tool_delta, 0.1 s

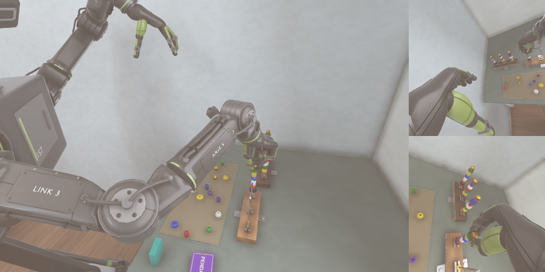R 133 402 569, -1 100 0, 73 0 68, 7, tips 15 36 124, 23 59 125, 6 59 125, -10 40 61, -21 40 55. L -153 105 759, 0 100 0, -97 0 -24, 96, tips 15 12 123, 21 -106 124, 4 -106 125, -13 -107 122, -28 -104 102. Base. Camera 544, -2 47 88, 100 4 0

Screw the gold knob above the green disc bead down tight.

R500500500500500522493t502515495i499494498m500491497r500500498l500500499 L500500500500500500500 B500500500
